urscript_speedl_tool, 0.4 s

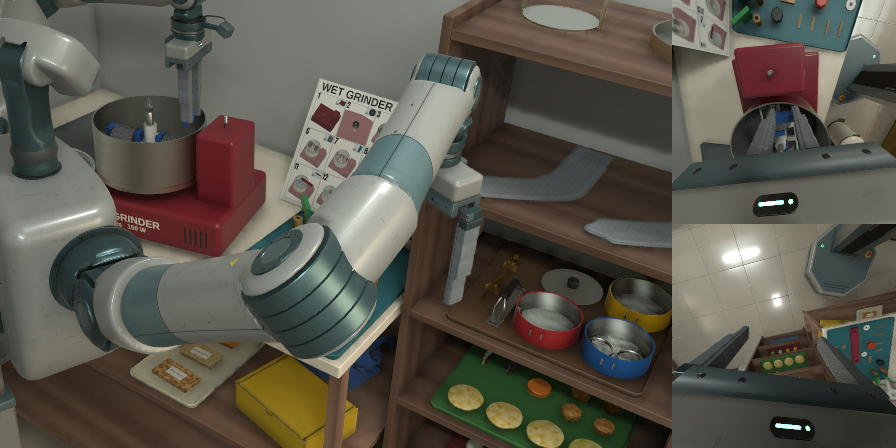R 153 626 900, 0 100 0, -60 0 80, 128. L -253 736 1571, 0 100 -1, -25 -1 -97, 30. Base. Camera 1012, 4 53 85, 100 -7 0

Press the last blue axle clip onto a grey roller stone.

speedl(in_tool([0.000, 0.000, 0.000, 0.00, 0.00, 0.00]), a=5) # right
rq_move(0) # right
speedl(in_tool([-0.007, -0.029, 0.025, 0.00, 0.00, 0.00]), a=5) # left
rq_move(222) # left
set_base([0.000, 0.000, 0.000])
